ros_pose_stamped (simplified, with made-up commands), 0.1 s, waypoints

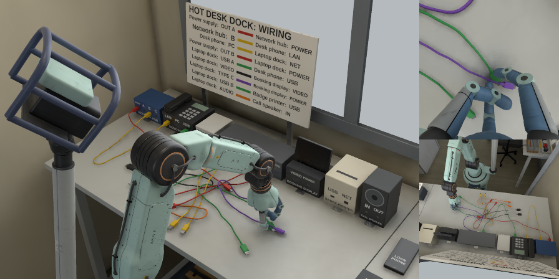R 460 -56 26, 16 0 -99, -2 -100 0, 29, tips 0 29 102, 17 9 146, -17 9 147. Base. Camera -501 -759 1179, 59 56 -58, 65 -76 -7
pose: {position: {x: 0.4597, y: -0.0560, z: 0.0256}, orientation: {x: -0.997, y: 0.009, z: -0.081, w: 0.001}}
gripper: {position: 0.0286}
thumb: {thumb_x: 0.0000, thumb_y: 0.0285, thumb_z: 0.1022}
index: {index_x: 0.0169, index_y: 0.0093, index_z: 0.1462}
middle: {middle_x: -0.0166, middle_y: 0.0095, middle_z: 0.1465}
base: {forward: 0.0000, left: 0.0000, turn_left: 0.000}

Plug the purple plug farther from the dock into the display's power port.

pose: {position: {x: 0.4581, y: -0.0556, z: 0.0214}, orientation: {x: -0.988, y: 0.008, z: -0.155, w: 0.002}}
gripper: {position: 0.0280}
thumb: {thumb_x: 0.0000, thumb_y: 0.0283, thumb_z: 0.1007}
index: {index_x: 0.0170, index_y: 0.0092, index_z: 0.1462}
middle: {middle_x: -0.0164, middle_y: 0.0089, middle_z: 0.1461}
base: {forward: 0.0001, left: -0.0003, turn_left: 0.000}
